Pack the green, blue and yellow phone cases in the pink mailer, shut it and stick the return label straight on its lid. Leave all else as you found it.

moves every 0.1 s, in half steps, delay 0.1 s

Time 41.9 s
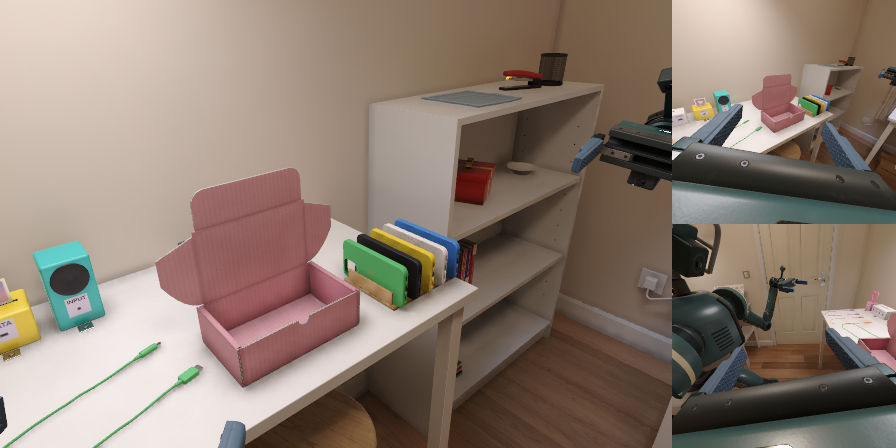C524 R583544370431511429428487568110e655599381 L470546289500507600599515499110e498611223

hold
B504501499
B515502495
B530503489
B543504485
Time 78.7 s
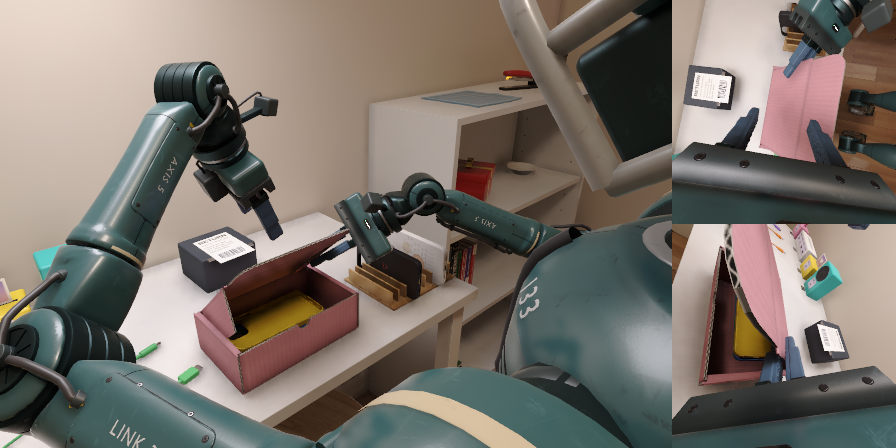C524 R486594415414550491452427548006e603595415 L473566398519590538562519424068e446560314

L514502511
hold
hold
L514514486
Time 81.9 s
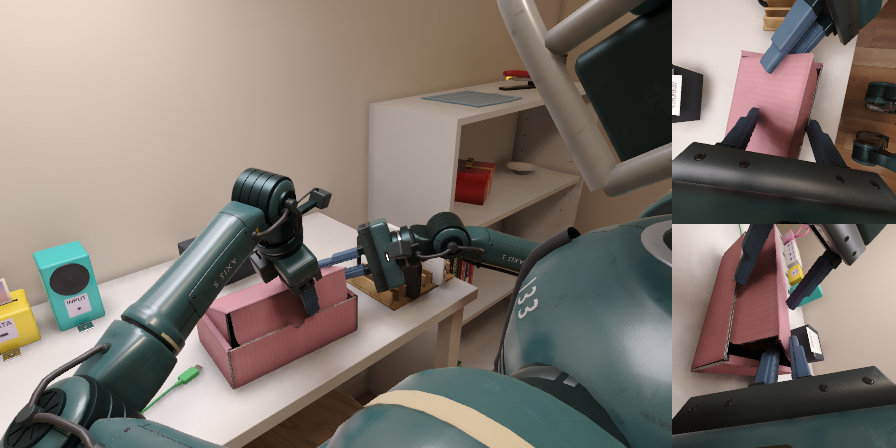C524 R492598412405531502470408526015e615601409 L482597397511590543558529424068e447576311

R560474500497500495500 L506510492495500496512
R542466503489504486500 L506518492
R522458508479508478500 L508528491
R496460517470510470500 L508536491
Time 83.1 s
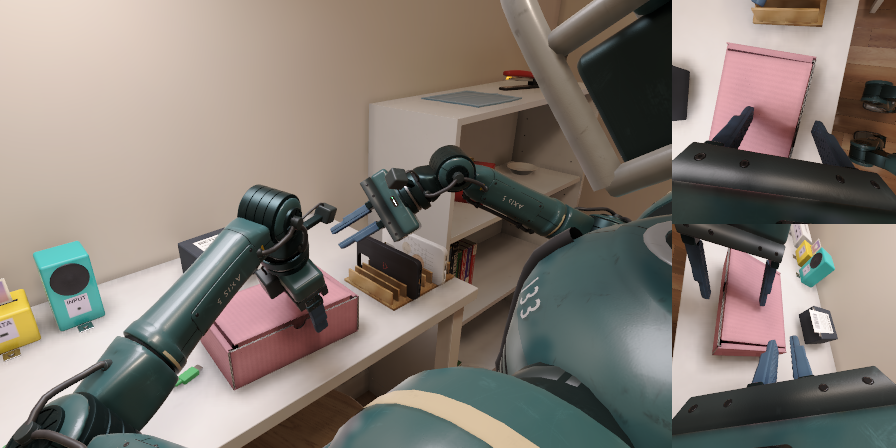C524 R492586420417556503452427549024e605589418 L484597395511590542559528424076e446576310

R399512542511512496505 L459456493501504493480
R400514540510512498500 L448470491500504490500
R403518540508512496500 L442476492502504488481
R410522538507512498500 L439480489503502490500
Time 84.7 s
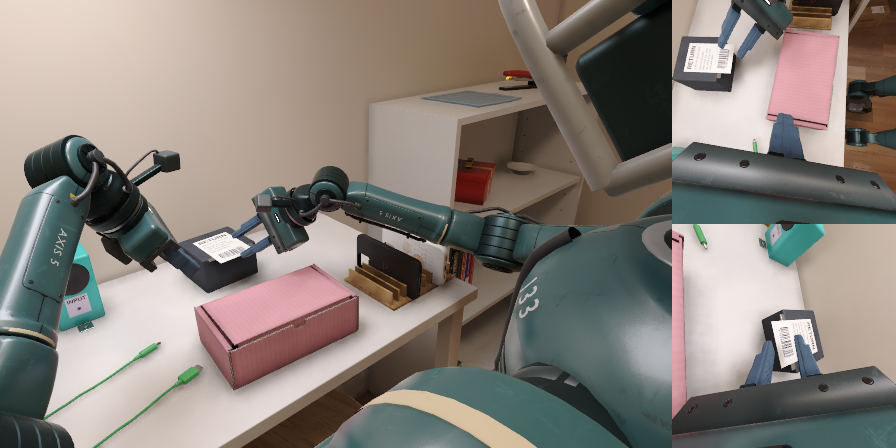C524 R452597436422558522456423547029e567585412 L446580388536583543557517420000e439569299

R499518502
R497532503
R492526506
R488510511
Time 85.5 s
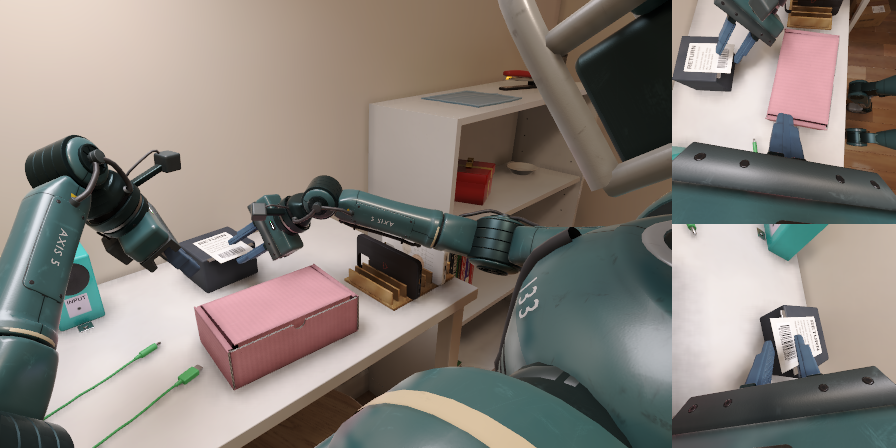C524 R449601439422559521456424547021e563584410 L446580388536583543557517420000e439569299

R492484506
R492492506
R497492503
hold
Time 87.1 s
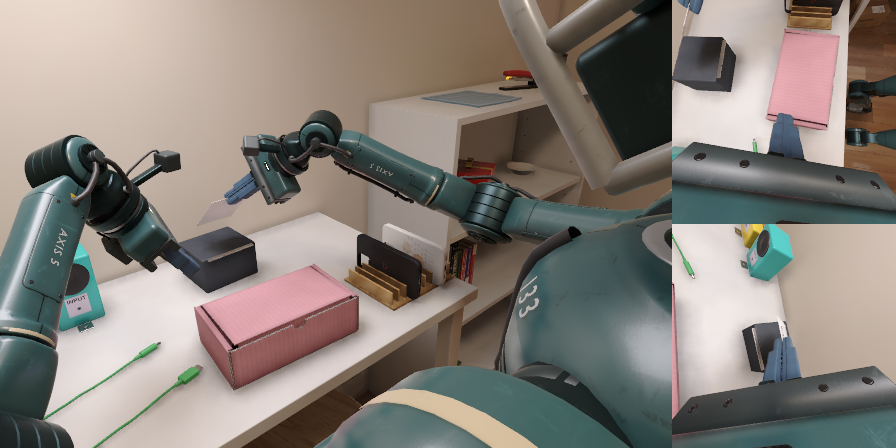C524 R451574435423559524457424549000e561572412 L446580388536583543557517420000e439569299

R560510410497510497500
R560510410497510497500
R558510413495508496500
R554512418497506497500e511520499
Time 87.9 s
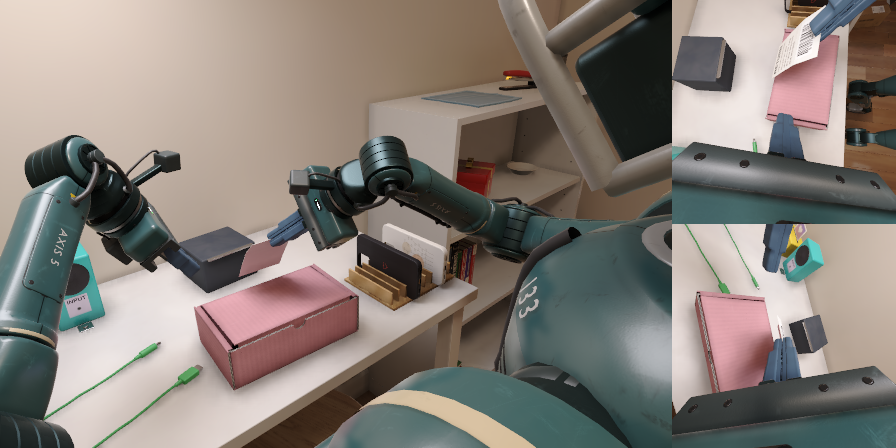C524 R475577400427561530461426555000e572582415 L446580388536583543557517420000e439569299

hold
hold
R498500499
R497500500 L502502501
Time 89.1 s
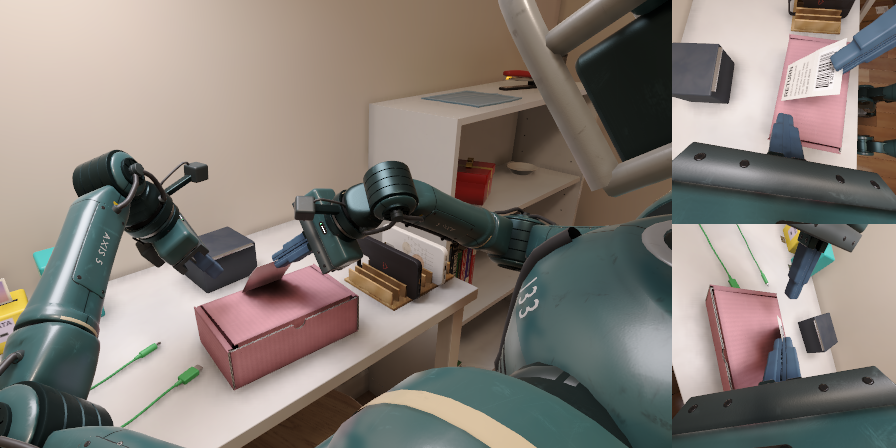C524 R476585397427562529460427555000e574586414 L452587399536583543557517420000e443571306

R515538481 L525524533
R513540484 L532524534
R509538486 L541524536
R505536491 L548526536
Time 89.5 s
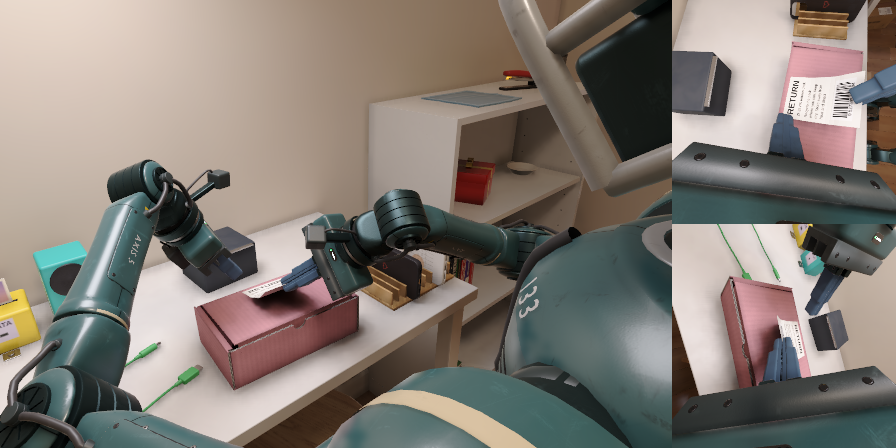C524 R479594393427562529460427555000e577591413 L458593406536583543557517420000e446573311

R503526497 L543526530
R501516498500500500510 L534524522
R500506500500500500507 L518524512
R500500500500500500512 L508520506
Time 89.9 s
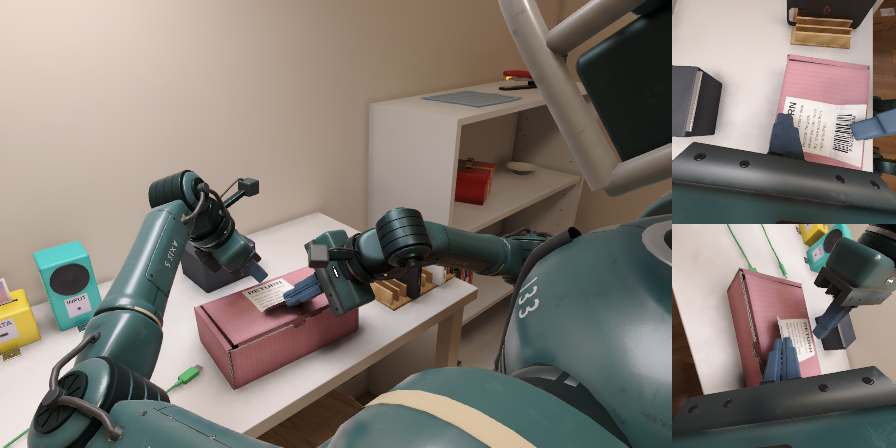C524 R479598393427561529460427555004e579594412 L466598412536583543557517420000e450575316

R500500500 L502510501
hold
hold
L500500500
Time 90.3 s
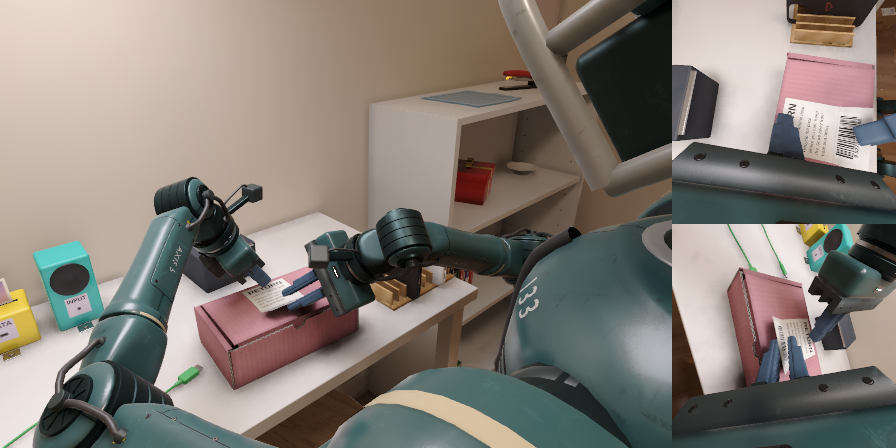C524 R479598393427562529460427555012e579594412 L467600412536583543557517420000e450577316

hold
hold
L500502500
R503500497 L500504500
R515500479 L500504500
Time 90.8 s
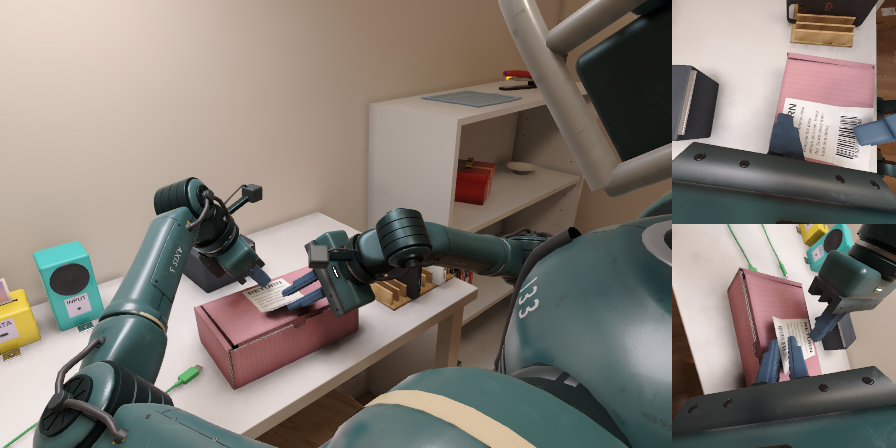C524 R479598392427562529460427555012e579594412 L467600412536583543557517420000e450577316

R529500462
R534502455498500499500
R532512461497500497500
R525536476492500494500
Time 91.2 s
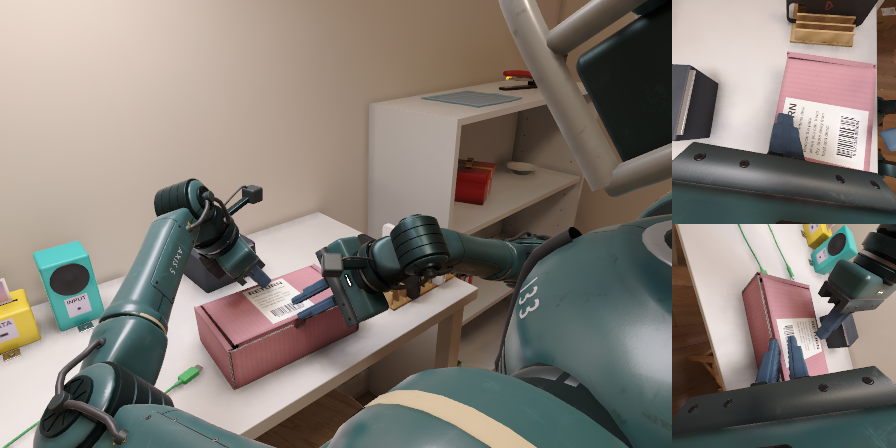C524 R484599386427562529460427555012e580596411 L467601412536583543557517420000e450577316

R515556494488500490500
R506554505489500491500
R500542510494500495500
R498524509
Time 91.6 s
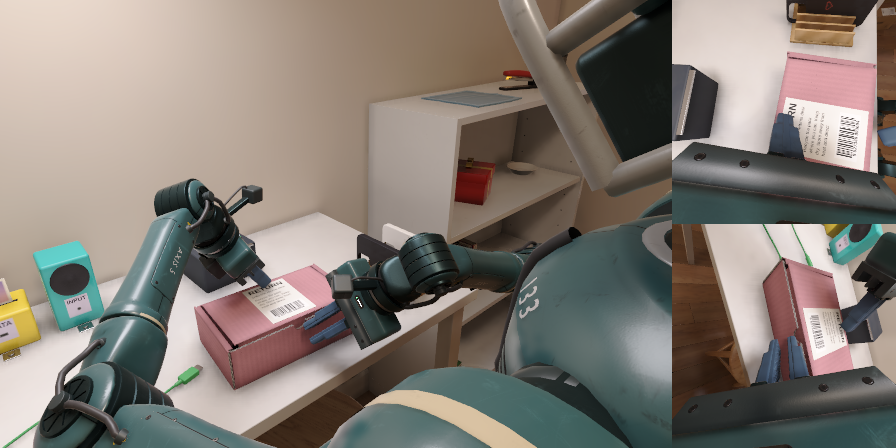C524 R488608383430568524456433560012e583599410 L467601412536583543557517420000e450577316

hold
hold
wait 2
R498500499 L503502497
L511504486
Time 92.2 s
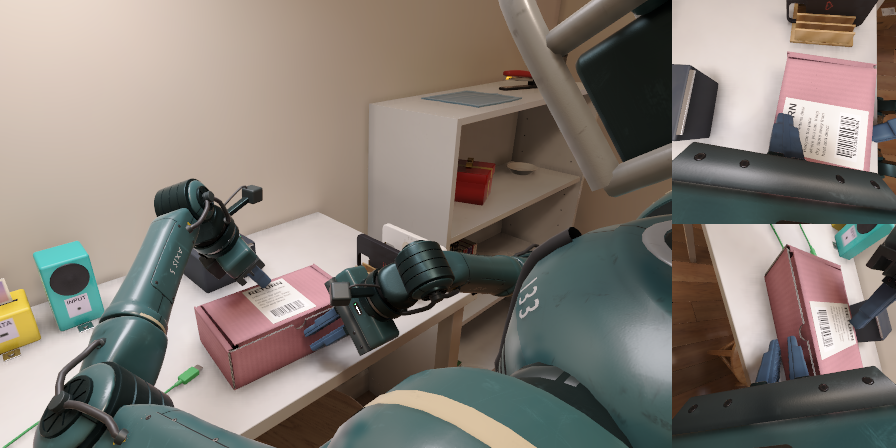C524 R488611384431568524456434561012e585600410 L467601412536583543557517420000e450577316

L523506472
L529508464
L532510461
L533514460
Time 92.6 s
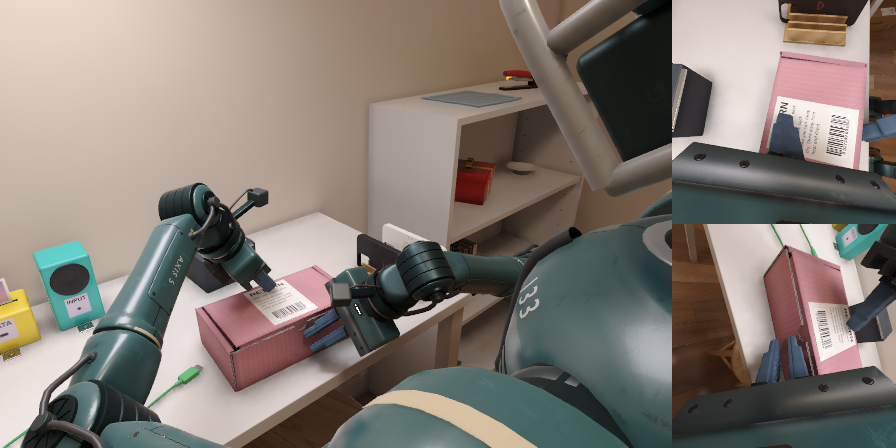C524 R488611384431568524456434561012e585600410 L470600407535582545558519421000e447580310

L534514461
L536514459
L533512460
L532510461
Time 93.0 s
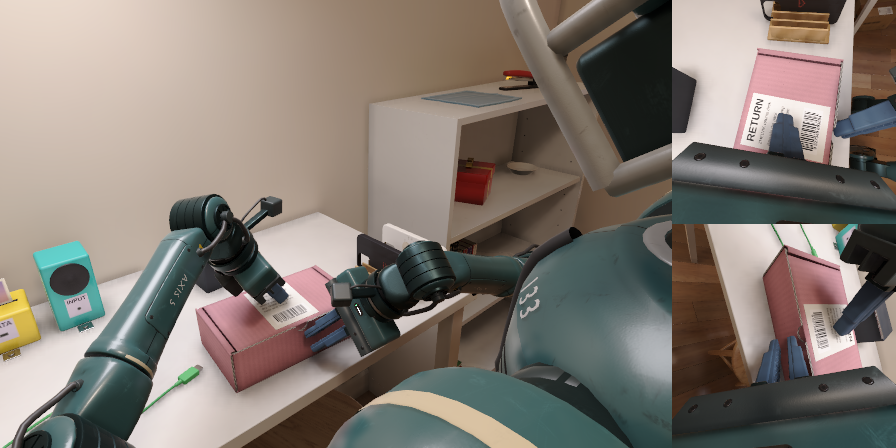C524 R488611384431568524456434561012e585600410 L476601400535582545558519421000e446582306

L529510464
L520510475
hold
hold
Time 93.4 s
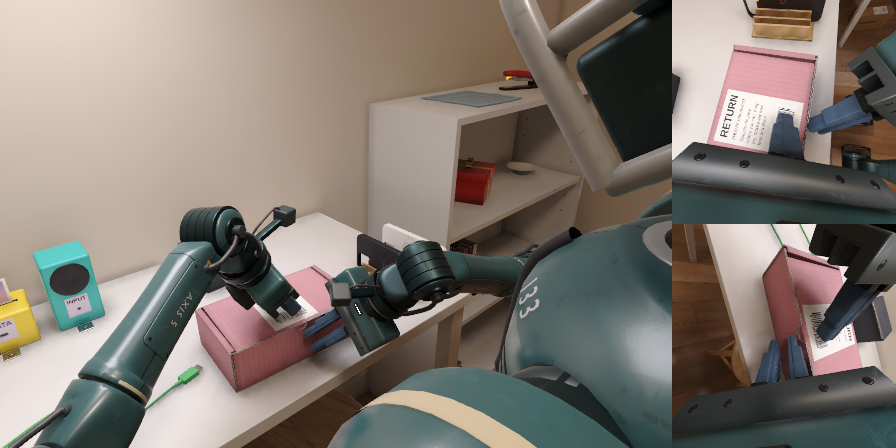C524 R488611384431568524456434561012e585600410 L481602394535582545558519421000e444583301

hold
R512486492 L495482491
R527468483500500500513 L484458482498502499511
R537450496 L469442472
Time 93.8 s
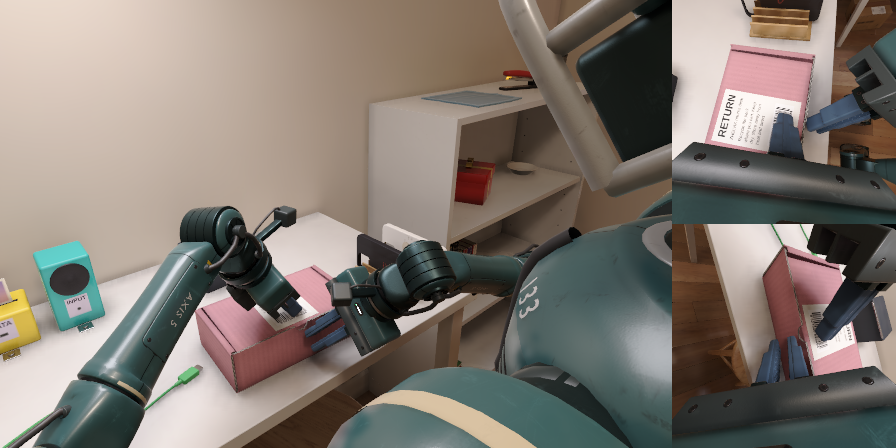C524 R489610383431568524456434561012e585600410 L480601393535583544557517420000e444583301

R542440518500500500525 L461448463500500500523
R544432531 L454450458
R546430535500500500519 L453452454500500500517
R546430535e531464522 L451452452
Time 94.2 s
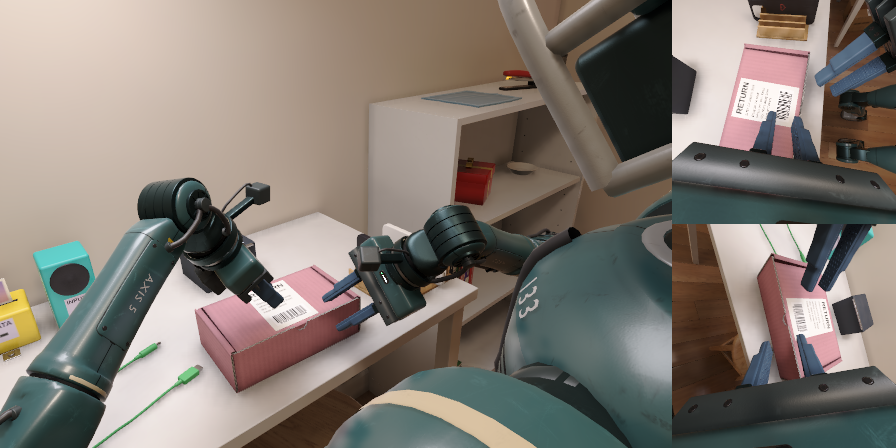C524 R498597386431568524456434561038e588594414 L473589385536582544558518420023e440577295

R543432535500500500511e530466520 L450452454497500500516
R537440530e526468516 L450452454
R529454524 L454456455500500500500
R517476514 L472474472
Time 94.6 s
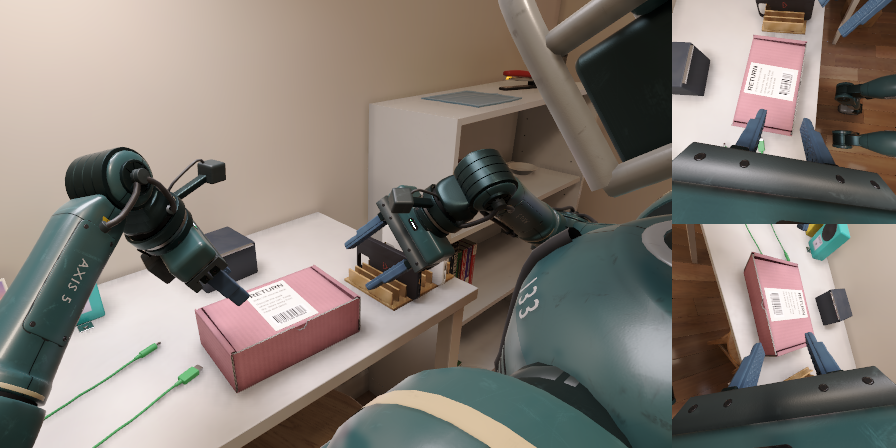C524 R507583393431568524456434561057e595587419 L462579375536583543557517420048e437572287

hold
hold
hold
hold
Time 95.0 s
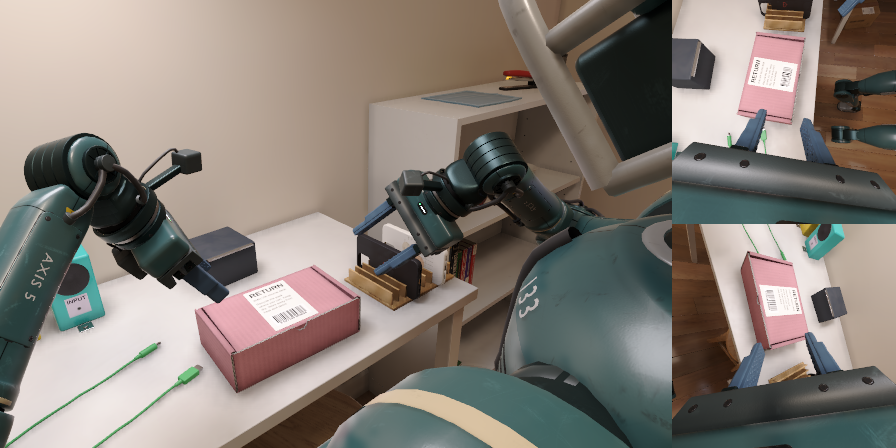C524 R509579395431568524456434561057e597585419 L458575371536583544557518420048e436571284

R500500500
hold
hold
hold
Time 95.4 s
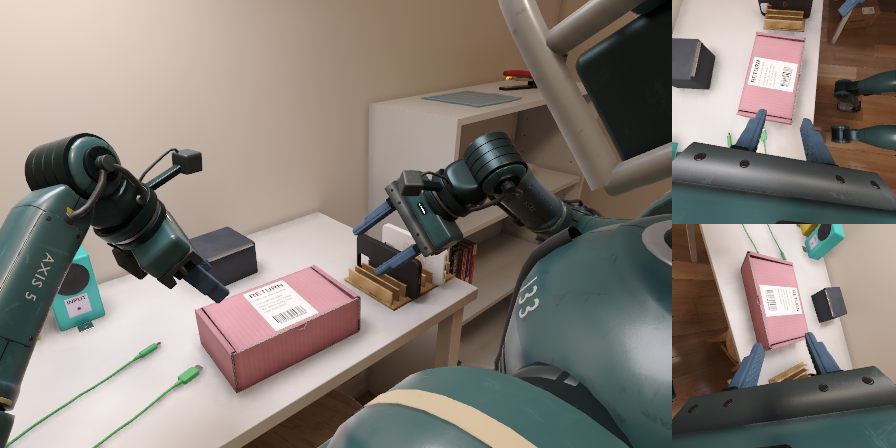C524 R509579395431568524456434561057e597585419 L458575371536583544557517420048e436571284

hold
hold
hold
hold
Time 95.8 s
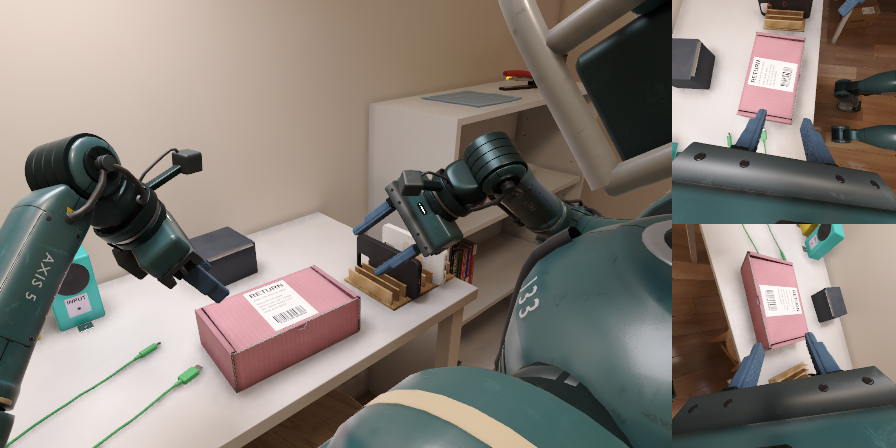C524 R509579395431568524456434561057e597585419 L458575371536583544557517420048e436571284

done
